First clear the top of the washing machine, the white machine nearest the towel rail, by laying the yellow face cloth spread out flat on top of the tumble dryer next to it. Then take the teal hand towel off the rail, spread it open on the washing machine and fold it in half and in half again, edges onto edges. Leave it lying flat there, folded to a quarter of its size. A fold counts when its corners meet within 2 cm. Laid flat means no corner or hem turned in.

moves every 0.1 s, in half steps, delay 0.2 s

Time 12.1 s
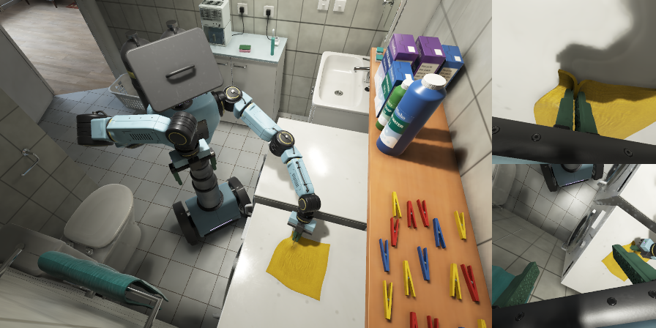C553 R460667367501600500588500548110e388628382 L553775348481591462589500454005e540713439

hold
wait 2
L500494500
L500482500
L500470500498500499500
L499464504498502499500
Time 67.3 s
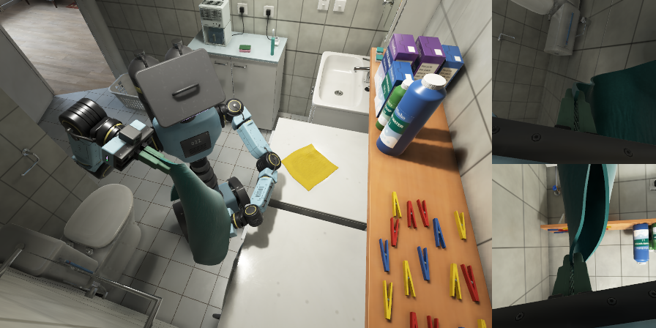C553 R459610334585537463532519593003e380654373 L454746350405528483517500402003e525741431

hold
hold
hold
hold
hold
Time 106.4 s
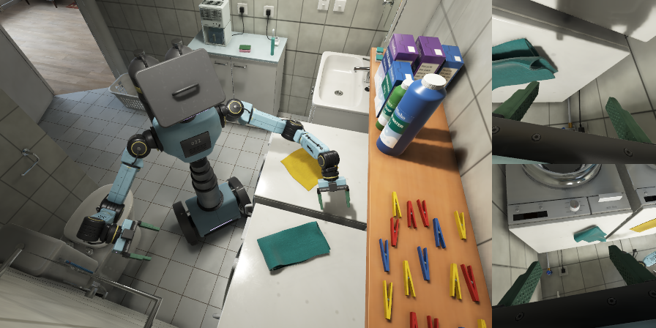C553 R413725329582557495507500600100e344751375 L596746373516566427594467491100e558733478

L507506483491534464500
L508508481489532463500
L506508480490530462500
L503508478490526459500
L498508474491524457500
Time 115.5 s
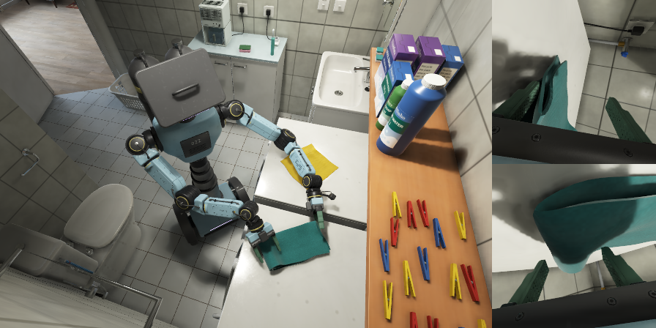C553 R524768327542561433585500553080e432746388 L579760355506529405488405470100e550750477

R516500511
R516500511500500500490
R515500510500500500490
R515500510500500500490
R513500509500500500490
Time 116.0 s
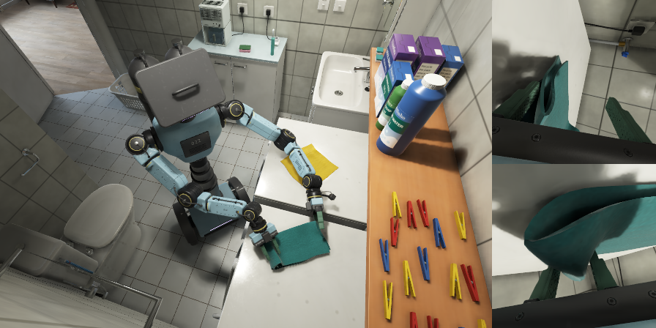C553 R528769329541561433585500553038e435743391 L579761354506529405488405470100e550750477

R514500507500500500490e510484500
R508500506500500500490e505488496
hold
hold
R500502500500500500491
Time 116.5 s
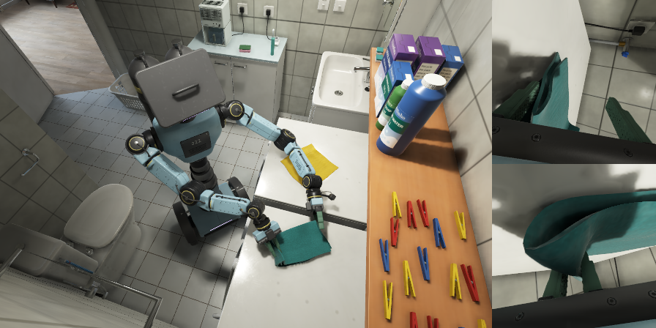C553 R531769331541561433585500552019e437740391 L579761354506529405488405470100e550750477

R501500498500500500491
R500500500500500500494
R500500500500500500494
R500502500500500500494
R500500500500500500494
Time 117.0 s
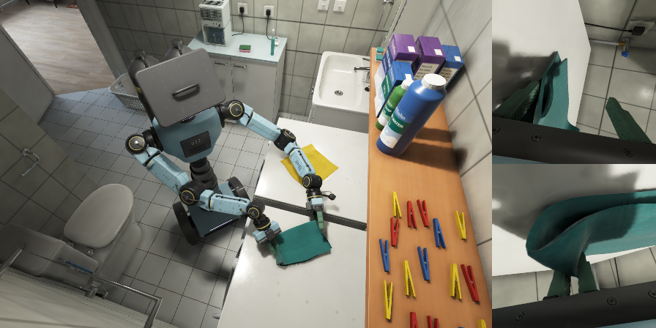C553 R531769331541561433585500552011e437740391 L579761354506529405488405470100e550750477

R500500500500500500495
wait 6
R503500499
hold
hold
hold
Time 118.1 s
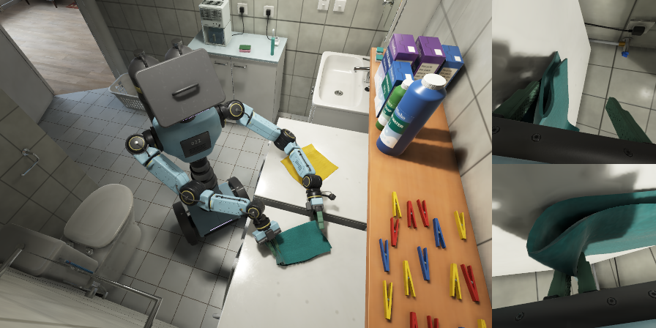C553 R532769331542561433585500552011e438740391 L579761354506529405488405470100e550750477

R500498500 L500504500
R498496499 L500506500
R494496498
R488496496
R485496494
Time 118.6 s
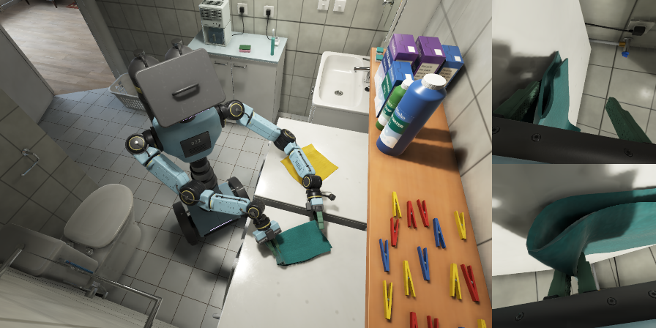C553 R531768331542561433585500552010e437740391 L579761354506529405488405470100e550750477

R480496494
R480498494
R486500495
R492500497
hold
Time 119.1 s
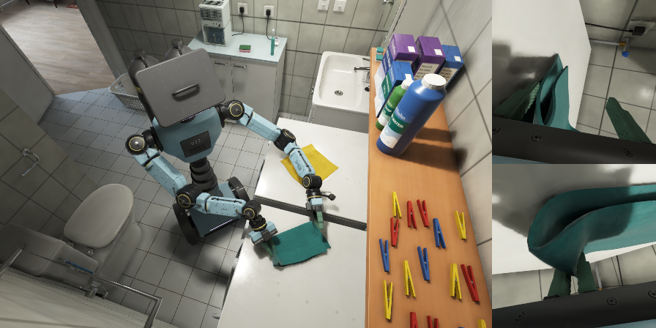C553 R527768329542561433585500553010e433744388 L579761354506529405488405470100e550750477

hold
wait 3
R495500497
R488498492
R485498490
R485498490
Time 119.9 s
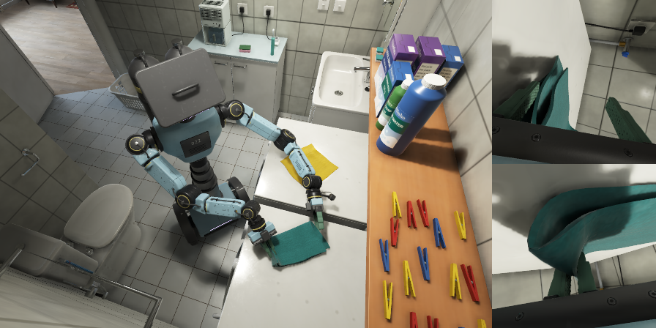C553 R526767329542561433585500553010e431745388 L579761354506529405488405470100e550750477

hold
hold
hold
hold
hold
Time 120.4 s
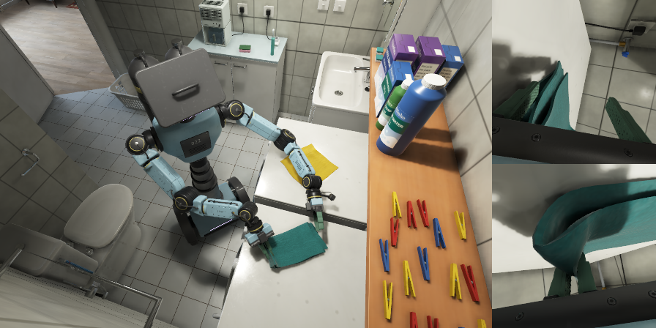C553 R523767327542561433585500553010e430746387 L579761354506529405489405470100e550750477

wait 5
R492502494
R484504491
R481504489
R482502490
hold
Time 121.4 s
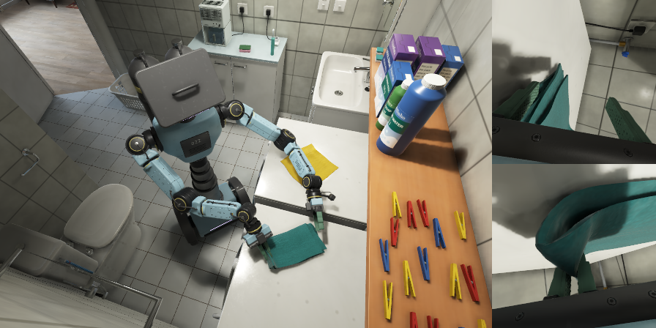C553 R521768326542561433585499552010e428748386 L578761354506529404489405470100e550750477

hold
R502500501
hold
R500500500
L498498499501498498500
L491492503508494496500
L478482507517488493500
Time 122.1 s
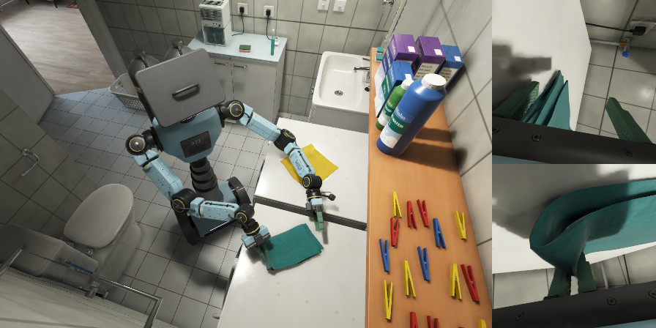C553 R520768325542561433585500553010e427748385 L579761354506529405488405470100e550750477

L470482511520482492500
L468492512520480492500
L466502511522480493500
L463502511521480495500
L473500508514486497500
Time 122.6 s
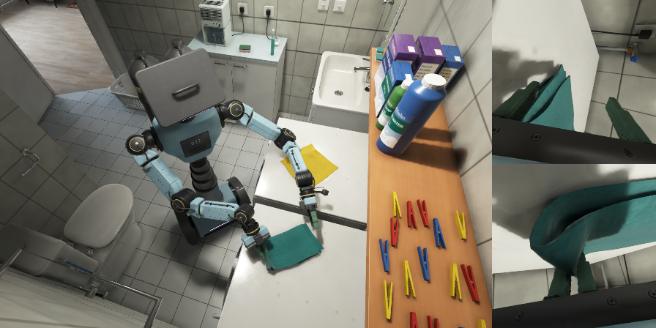C553 R520768325542561433585500553010e427748385 L572759357521543412488412454100e549751477

L488500504506494499500
L500500500
hold
hold
L501504498
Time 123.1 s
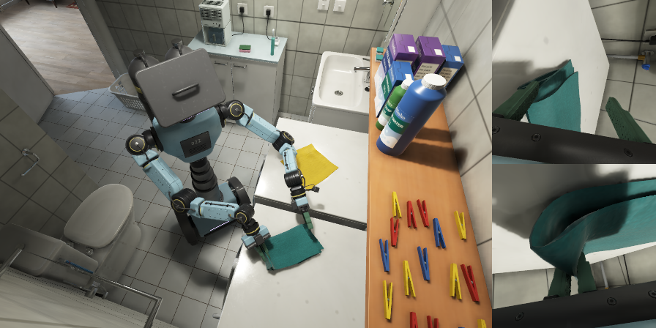C553 R520768325542561433585500553010e427748385 L567759358529550418490417446100e548752475

L501508498
L501510498
L501510498
L501508498
L501506498
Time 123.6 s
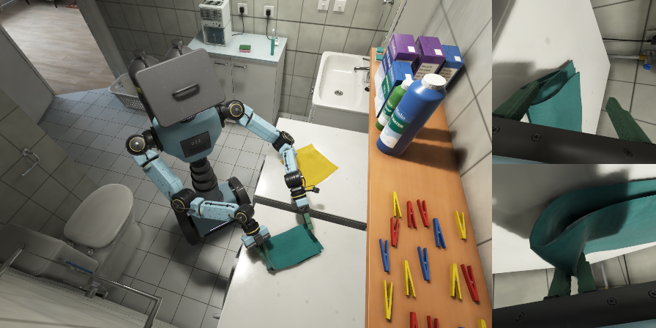C553 R520768325542561433585500553010e427748385 L568761358529550418490417446100e548752475

L500506500
L500506500
L500504500
L500504500
L500506500
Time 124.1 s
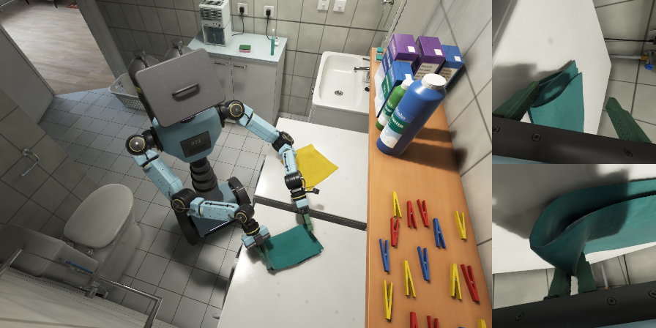C553 R520768325542561433585500553010e427748385 L568762358529550418490417446100e547753475

L500506500
L500508500
L500500500
hold
hold
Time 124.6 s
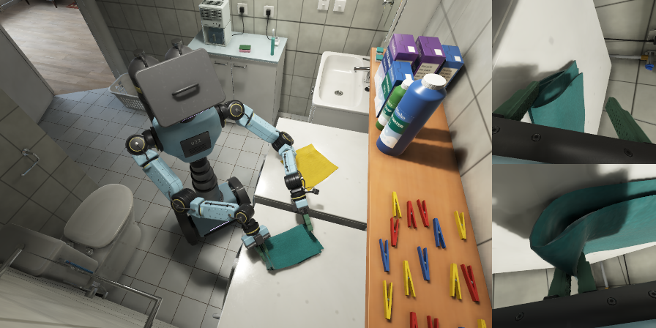C553 R520768325542561433585500553010e427748385 L568763358529550418490417446100e547753475

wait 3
L500504500
L500508500
R495500497500506500500
R487498494500510500500
R486498493499512502500
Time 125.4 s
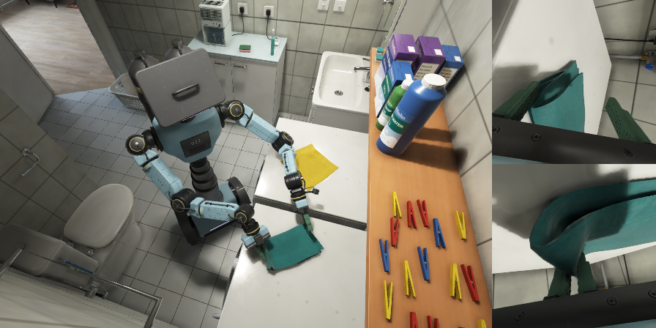C553 R519768325541561433585500552010e427748385 L568763358529550418490417446100e547753475

R484500491501514503500
R486500493501514503500
R486500493500514500500
hold
R497500498
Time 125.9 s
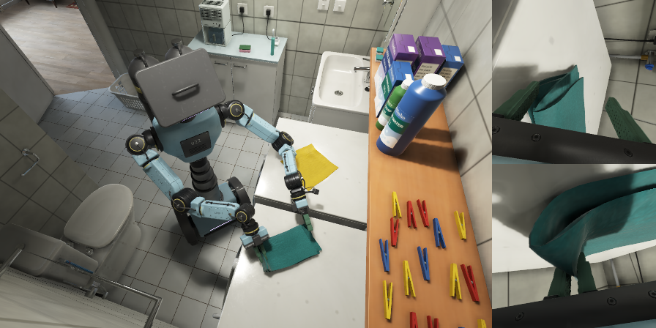C553 R516767324533562429591500542010e427748386 L568763358529550418490417446100e547753475

R498500499
hold
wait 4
R503504499501500503500
R508506503501496503500
R514506505500492500500
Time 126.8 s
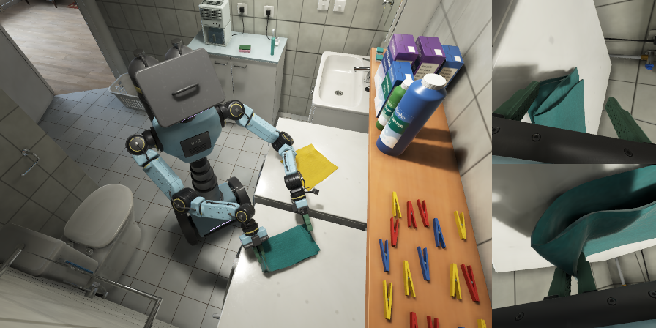C553 R515767323532561428591500541010e428748386 L567763358529550418490416446100e547753475

R517508507500490500500
R519506508500490500500
R520502509500492500500
R519502508500494500500
R517502507
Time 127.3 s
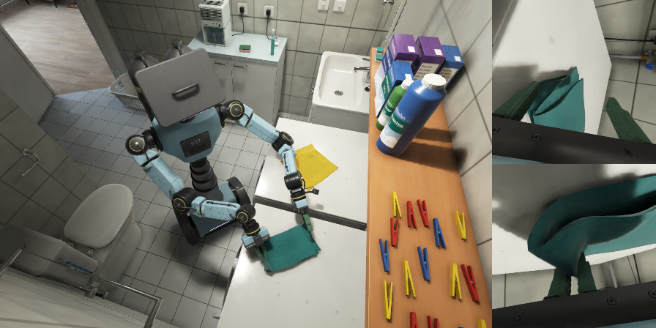C553 R519769325537562431588500547010e429747386 L567763358529550418490417446100e547753475

R517502507500496500500
R515502506500494500500
R514502505
R511500502
hold
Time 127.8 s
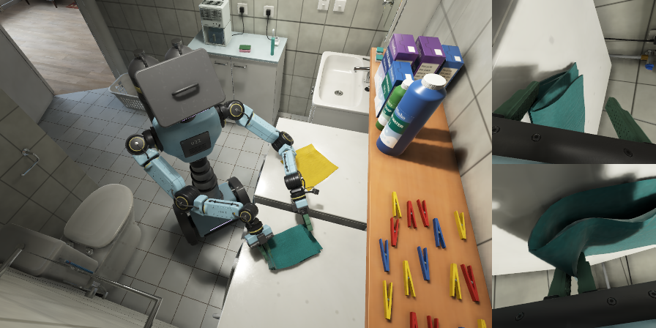C553 R523769326539562432587500550010e431745388 L567763358529550418490417446100e547753475

hold
R501502498500498500500
hold
R500502500
R496498499500500500500
R491496496500502500500
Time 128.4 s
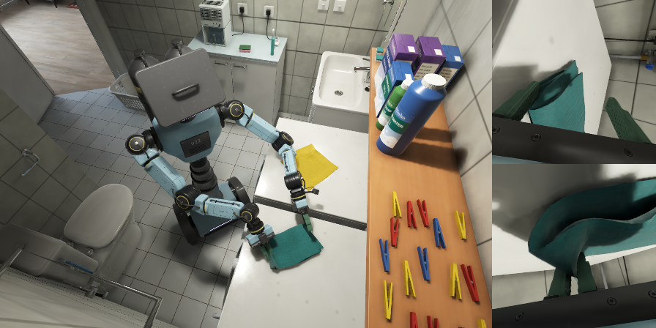C553 R524769327540562432586500551010e432745388 L568763358529550418490417446100e547753475

R484492491500506500500
R480490491500508500500
R480490491500508500500
R480492491500508500500
R481494489500508500500
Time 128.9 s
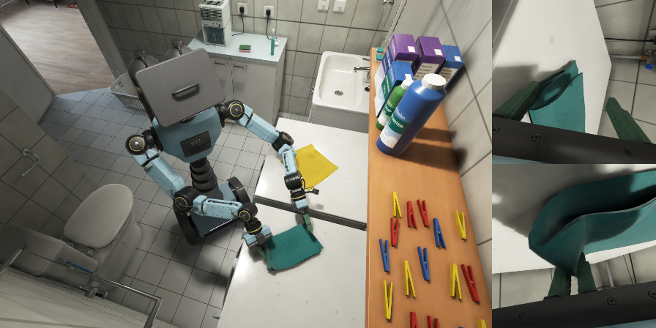C553 R519767325536562430589500546010e429747387 L567763358529550418490417446100e547753475

R481494489500508500500
R482494490500508500500
R484494491499508502500
R484496491499508502500
R485496490500508500500
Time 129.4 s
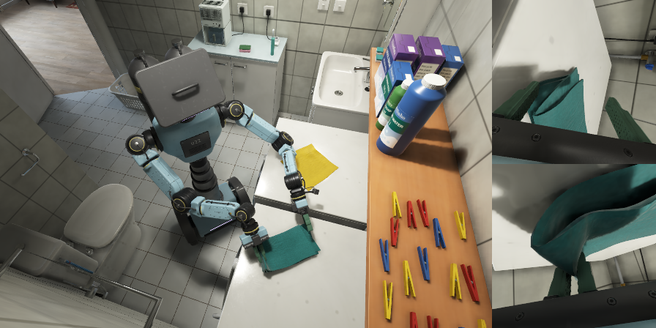C553 R514765323532562428592500540010e428748386 L567763358529550418490416446100e547753475

R488500492500506500500
R492500494499504502500
hold
hold
hold
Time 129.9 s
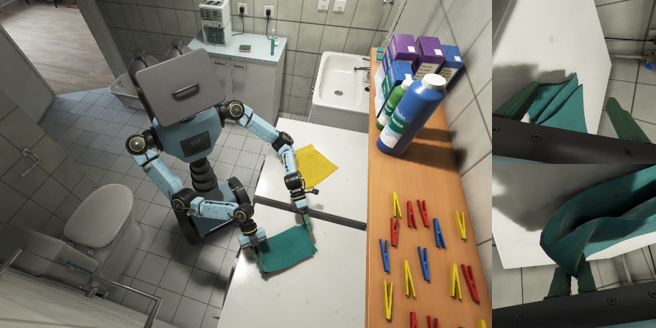C553 R512765321529562427593499536010e427748385 L567763358529550418490416446099e547753475

hold
R506504502499498502500
R514508505499496502500
R519510508501494503500
R520508509501492503500
R520508509500492500500
R520508509500492500500
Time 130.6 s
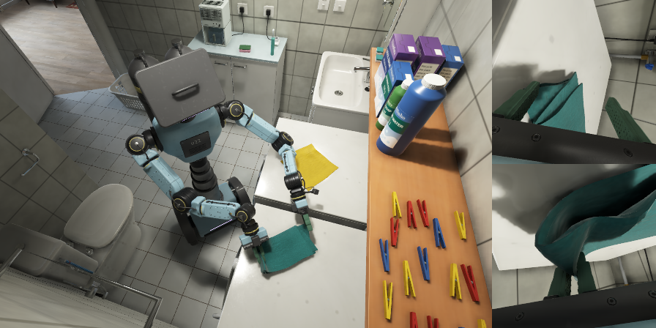C553 R515767323531562428592501540010e429747386 L567763358529550418490416446100e547753475

R520510509500492500500
R519508508500492500524
R504506501
R492500494500498500540
R490496493500500500530
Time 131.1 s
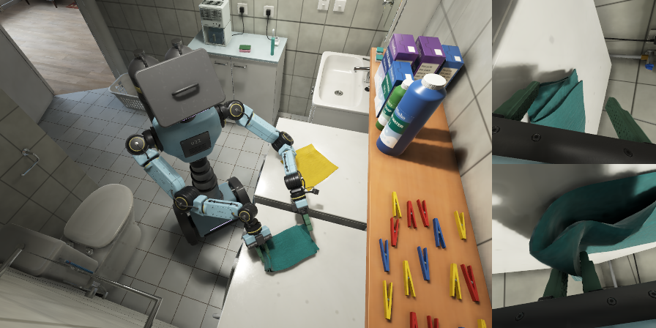C553 R519768325535562430589501545033e430747387 L567763358529550418490416446100e547753475

R495492497500500500540
R503488499500500500529
R508488503
R511492505
R511498505
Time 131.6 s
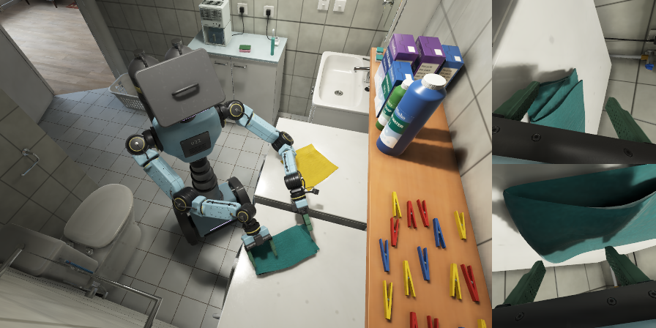C553 R518766324535562430589501546090e429746386 L567763358529550418490416446100e547753475

R508500503
hold
hold
hold
R489496495501504498494e490502490
R478492490501508498500
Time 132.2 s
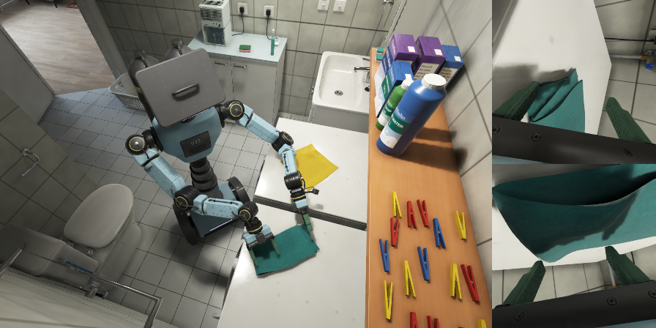C553 R520765325535562430589501545090e431745387 L567763358529550418490416446100e547753475

R473494486498510499500
R474500489500510500500
R475508490500510500500
R476516489500508500500
R486520493500506500500
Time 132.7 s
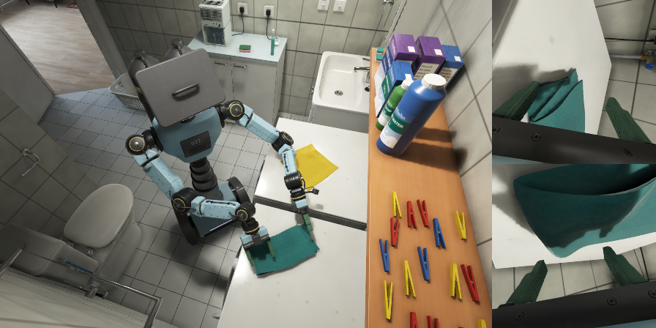C553 R514764322531562427592500539084e427747385 L567763358529550418490416446100e547753475

R494520498
R502514501500500500500
hold
hold
hold
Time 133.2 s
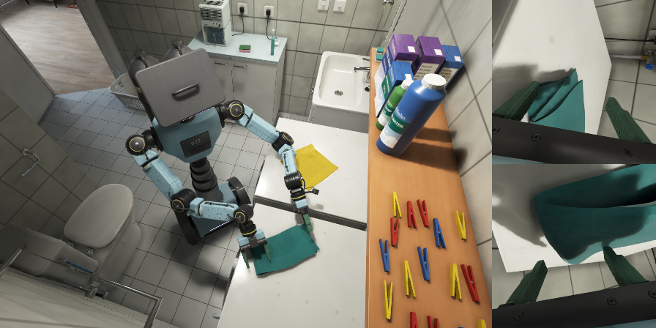C553 R511769321528561426594500535084e426749385 L567763358529550418490416446100e547753475

R500502500
R500504500
R500506500
R500506500
R500506500
R501506498
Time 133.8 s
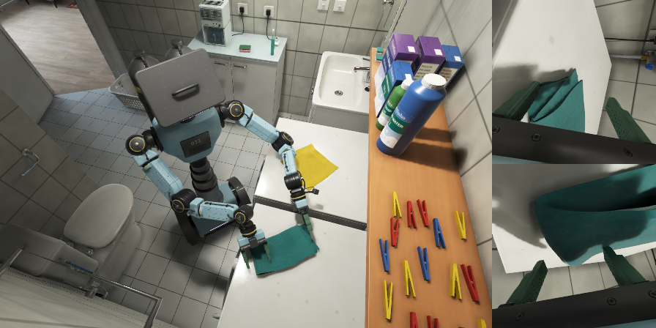C553 R511769321528561426593500536084e426750386 L567763358529550418490416446100e547753475

R501506498
R502506501
R500508500
R501508498
R501508498
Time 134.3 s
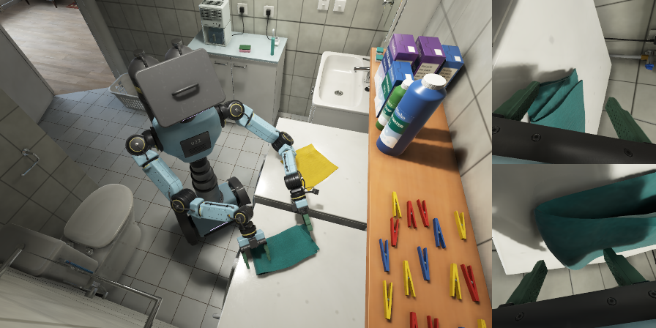C553 R511771321528561426593499536084e426750386 L567763358529550418490416446100e547753475

R500500500 L501502498
hold
L500502500
hold
hold
hold
